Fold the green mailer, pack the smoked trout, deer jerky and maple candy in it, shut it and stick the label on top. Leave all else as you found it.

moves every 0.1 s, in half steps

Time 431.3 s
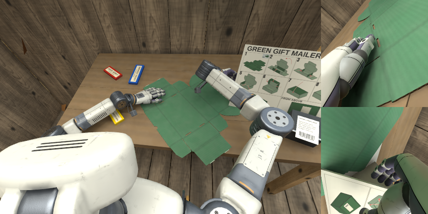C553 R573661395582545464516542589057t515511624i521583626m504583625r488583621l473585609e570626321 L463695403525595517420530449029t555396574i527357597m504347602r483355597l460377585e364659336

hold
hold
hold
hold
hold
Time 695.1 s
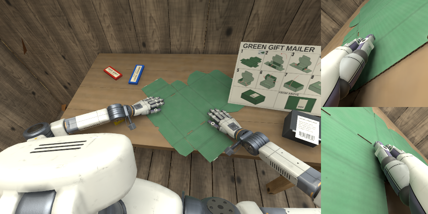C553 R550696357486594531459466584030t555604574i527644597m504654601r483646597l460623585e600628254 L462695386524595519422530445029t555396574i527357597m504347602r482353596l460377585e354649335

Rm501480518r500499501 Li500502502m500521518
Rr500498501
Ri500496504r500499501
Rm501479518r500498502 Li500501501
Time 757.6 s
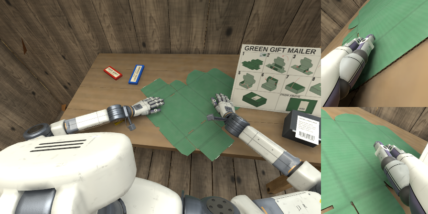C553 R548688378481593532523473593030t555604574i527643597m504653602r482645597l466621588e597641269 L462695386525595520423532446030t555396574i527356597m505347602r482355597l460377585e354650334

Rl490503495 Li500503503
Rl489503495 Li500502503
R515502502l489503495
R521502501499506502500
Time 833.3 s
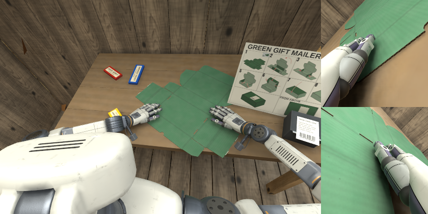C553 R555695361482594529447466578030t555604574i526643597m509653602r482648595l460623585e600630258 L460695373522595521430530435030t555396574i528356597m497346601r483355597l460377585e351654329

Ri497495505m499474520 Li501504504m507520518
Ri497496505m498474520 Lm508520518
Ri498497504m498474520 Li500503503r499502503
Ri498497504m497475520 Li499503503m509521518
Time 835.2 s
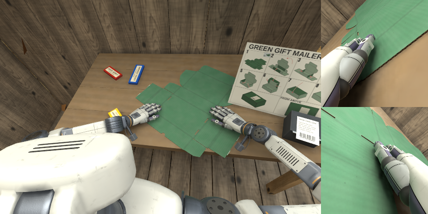C553 R555696361483594529447466577030t555604574i526644597m505653602r482648595l460623585e600629257 L460695374522595521431531435029t555396574i526357598m505347602r482356597l460377585e351654329

Ri503497503 Li498502502
Ri503497503 Lr500501501
Ri503496504m495475520 Lr500502502
Ri503497503
R507530497i502497504 Lr500501502
R507530497484498495500i502496504 Lm508521517
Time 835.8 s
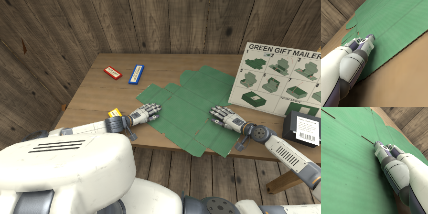C553 R555696361483594529447466578030t555604574i527643597m504653602r482648595l460623585e600629257 L460695373522595521431531435029t555396574i526357597m506347602r482355598l460377585e351654329

Ri502497503 Li499502502
Rm495476519
Ri502497504 Lm507520517
Lr500501501
Ri502497503m496476519
hold
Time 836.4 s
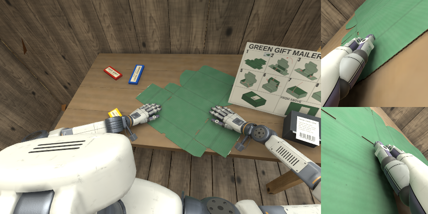C553 R555695361483594529446466577029t555604574i527643597m503653602r482648595l460623585e600630257 L460695373522595521431531435029t555396574i526357597m506347602r483355598l460377585e351654329

Rm496477519 Lm506520517r499501501
hold
Rm497477519
Ri502497504m497477519
Li499501502m505520517
hold
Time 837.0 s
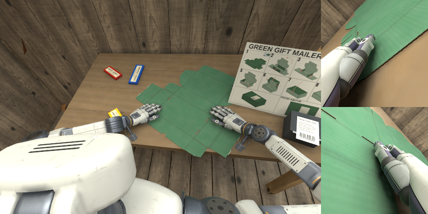C553 R555695361483594529446466577030t555604574i527643597m503653602r482648595l460623585e600630257 L460695373522595521431531435029t555396574i526357597m506347602r482355598l460377585e351654329

Ri502497503
Li500501501m505520517r499501501
Rm498477519
hold
Lm504520517
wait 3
Lm504520517r500501500
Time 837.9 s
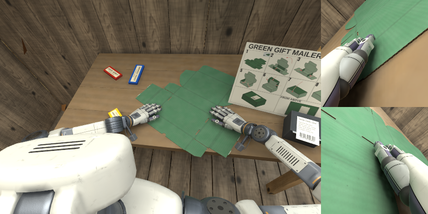C553 R555696361483594529446466577030t555604574i527643597m504653602r482648595l460623585e600630257 L460695373522595521430531435030t555396574i527356597m505347602r482355597l460377585e351654329

hold
Rm498477518 Lr500501501
Lm503520517r500502502
Rm499477518
Rm499477519 Lr500502502
Rm499476519
Lr500501502
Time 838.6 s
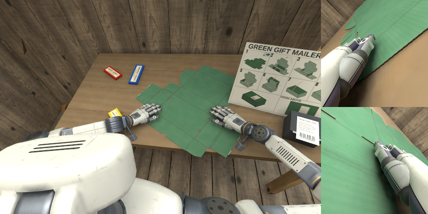C553 R556696361483594529447466578029t555604574i527643597m504653602r482648595l460623585e600630258 L460695373522595521430531435030t555396574i527356597m505347602r482356597l460377585e351654329

hold
Rm499476520
Li500501501r500500501
hold
Rm499477519 Lm503520518
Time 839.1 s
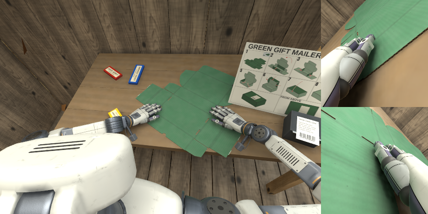C553 R556695361483594529447466578030t555604574i527643597m504653602r482648595l460623585e600630257 L460695373522595521430531435030t555396574i527356597m505346602r482355597l460377585e351654329

Li500502501r499500500
Lm502520518r500501501
Lm502521518
Li500500501r500501500
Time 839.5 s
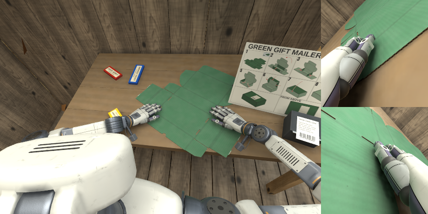C553 R556696361483594529447466578030t555604574i527643597m504653602r482648595l460623585e600630257 L460695373522595521430531435030t555396574i527357596m505346602r482355597l460377585e351654329

Rm499477520 Lr500500499
Li500501501r500501500
Ri501497503 Li500502502r500501501
Rm499477519
Rm499478519 Li500502503r500499500
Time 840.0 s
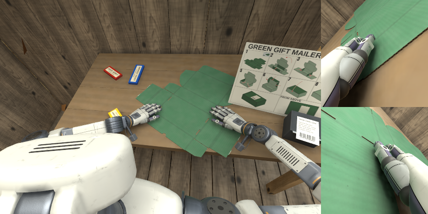C553 R556696361483594529447466578030t555604574i527643597m504653602r482648595l460623585e600630257 L460695373522595521430531436030t555396574i526357597m504346602r482355597l460377585e351654329

Lr500500501
Li501502502
hold
Lr500499499
Rm499478518
Ri501497504 Lm502521517r500501500
Lr500500499
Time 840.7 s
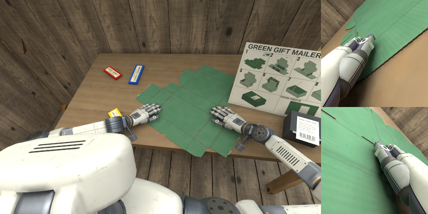C553 R556696361483594529447466578030t555604574i527644596m504654602r482648595l460623585e600630257 L460695373522595521430531436029t555396574i527357597m504347602r482354597l460377585e351654329

Lr500501501
Rm499478519
Ri501498503 Li500502503m502521518
hold
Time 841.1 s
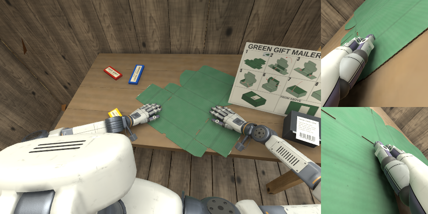C553 R556696361483594529447466578030t555604574i527644597m504654602r482648595l460623585e600630257 L460695373522595521430531436029t555396574i527357597m504347602r482355597l460377585e351654329

Ri501498502 Li500502502
Ri501497503m499477519
hold
hold
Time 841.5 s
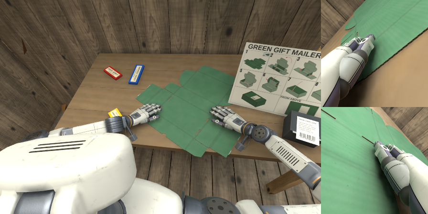C553 R556696361483594529447466578030t555604574i527644596m504654602r482648595l460623585e600630257 L460695373522595521430531436029t555396574i527357597m504347602r482355597l460377585e351654329

Ri500497504m499477519
Lr501500500
Li500502503m502522519
Ri500494506m499477519
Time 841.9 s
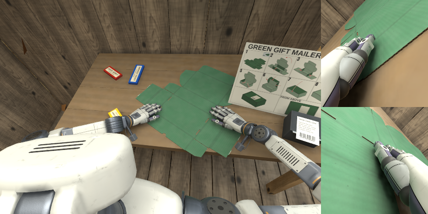C553 R556696361483594529447466578030t555604574i527644597m504653602r482648595l460623585e600630257 L460695373522595521430531436030t555396574i527357597m504347602r483354597l460377585e351654329

Lm502521519r500501500
Ri501495505 Li501502502r500501501
Ri501498502 Li501501501
Ri501497502 Lm502521518
Rm500478519 Li500502502m502520518
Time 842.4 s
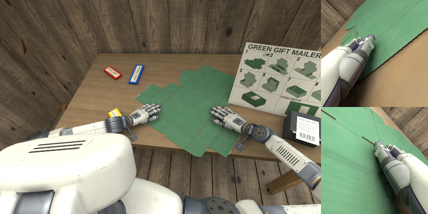C553 R556696361483594529447466578030t555604574i527643597m504653602r482648595l460623585e600630258 L460695373522595521430531436030t555396574i527356597m504346602r483355597l460377585e351654329

hold
Ri501496504 Lm502520517
Ri501496504 Lm502521518
Lr499501501
hold
Lm502521517
Ri500497504m500477519 Li501501502
hold
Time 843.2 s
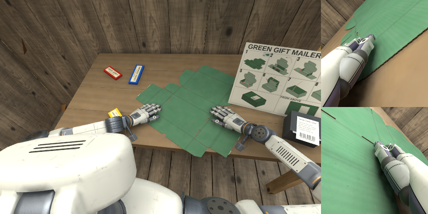C553 R556696361483594529447466578030t555604574i527643596m504654602r482648595l460623585e600630257 L460695373522595521430531436030t555396574i527356597m504347602r482355597l460377585e351654329

hold
Li501501501
Ri500497504 Lm503521518
hold
Li500502502
Li500501500
Lr500500501
Lm503520517
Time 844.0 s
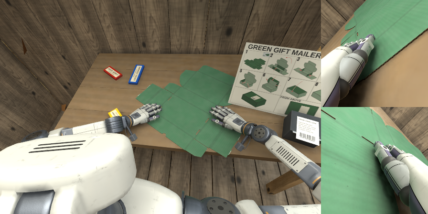C553 R556696361483594529447466578030t555604574i527644597m504653602r482648595l460623585e600630257 L460695373522595521430531436029t555396574i527357598m504347602r482355597l460377585e351654329

Li500500499
Lr500501500
Li501500498r501503503
Ri500497503 Li501500497r500500499
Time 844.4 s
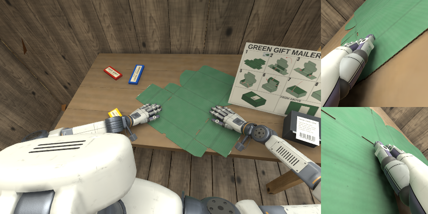C553 R556696361483594529447466578030t555604574i527644597m504653602r482648595l460623585e600630257 L460695373523595521430531436029t555396574i527357598m504347602r482356599l460377585e351654329

Li501499496r500499498
Li500498495
Li500500499r500499498
Li499501503m502519517r500499497
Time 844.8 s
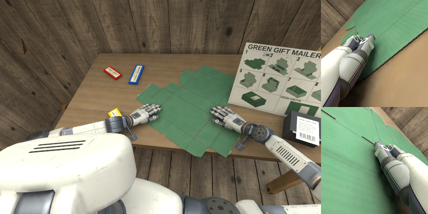C553 R556696361483594529447466578030t555604574i527643597m504653602r482648595l460623585e600630257 L460695373522595521430531436030t555396574i527356594m504347602r482356598l460377585e351654329

Lr500499497
Li499502503r500500497
Li500501501r500500497
Li500501501
